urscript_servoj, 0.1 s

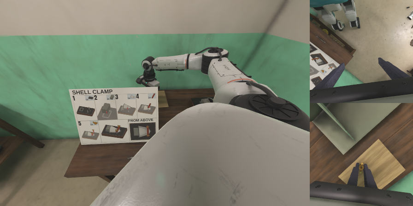R joints 84 67 -97 82 -90 77 -67, 476 -467 68, 0 0 -100, 99 -15 0, 17. L joints 116 40 -97 95 -69 98 -125, 461 191 307, 0 0 -100, 0 100 0, 128. Torso joints 383. Base. Head -52 44. Camera 121 -65 556, 44 -57 -69, -79 -62 0
servoj([1.4740, 1.1765, -1.6952, 1.4224, -1.5774, 1.3497, -1.1736]) # right
rq_move(221) # right
servoj([2.0233, 0.6912, -1.6861, 1.6515, -1.2090, 1.7167, -2.1730]) # left
rq_move(0) # left
set_torso([0.383])
set_base([0.000, 0.000, 0.0000])
set_head([-0.9066, 0.7683])

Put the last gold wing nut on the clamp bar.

servoj([1.5216, 1.2434, -1.6683, 1.4498, -1.5707, 1.4224, -1.0875]) # right
rq_move(255) # right
servoj([2.0237, 0.6911, -1.6859, 1.6524, -1.2090, 1.7167, -2.1720]) # left
set_base([0.000, 0.000, 0.0002])
